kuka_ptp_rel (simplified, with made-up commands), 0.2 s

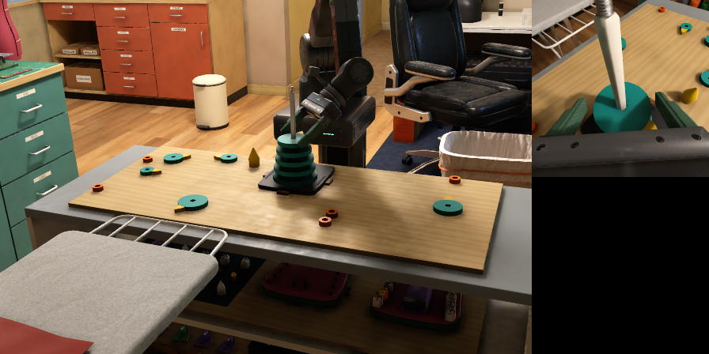R joints -33 42 120 -88 51 -23, 503 78 139, 57 -56 -61, -70 -71 0, 98. Torso joints 498. Base. Camera 1922 642 662, -84 -38 -38, -40 92 -5

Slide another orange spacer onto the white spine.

PTP_REL {A1 -0.39, A2 -0.37, A3 0.14, A4 0.55, A5 0.13, A6 -0.29}
